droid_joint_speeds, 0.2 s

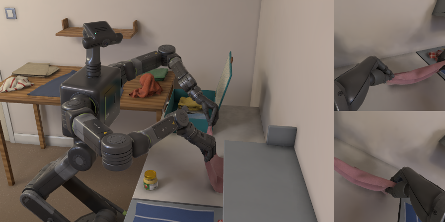R joints 96 45 -93 112 55 -61 78, 529 -102 154, 4 25 -97, 100 5 6, 0, tips 14 44 125, 23 49 125, 4 49 125, -13 47 122, -28 49 110. L joints 106 55 -106 119 54 -41 100, 516 116 181, 10 -56 -82, -99 -10 -5, 0, tips 10 -49 124, 22 -50 126, 3 -55 129, -12 -47 122, -27 -49 109. Torso joints 244. Base. Camera 644 -1337 951, -20 88 -44, 98 22 0

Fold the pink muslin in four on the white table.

[-0.10, 0.15, 0.00, 0.28, -0.06, -0.03, 0.10, 1.00, 0.000, 0.000, 0.000, 0.000, 0.000, 0.000, 0.000, 0.000, 0.000, 0.000, 0.000, 0.000, 0.000, 0.000, 0.000, -0.13, 0.14, 0.02, 0.26, -0.17, -0.02, 0.12, 1.00, 0.000, 0.000, 0.000, 0.000, 0.000, 0.000, 0.000, 0.000, 0.000, 0.000, 0.000, 0.000, 0.000, 0.000, 0.000, 0.000, 0.000, 0.000, 0.00]
